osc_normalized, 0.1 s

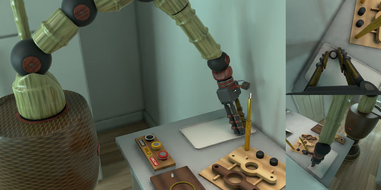R 764 85 793, 28 -26 -92, -66 -75 1, 33. Camera 366 -1098 1584, 2 89 -46, 100 -6 -8

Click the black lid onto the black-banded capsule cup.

[-0.003, -0.003, 0.000, -0.007, -0.010, 0.000, 0.57]
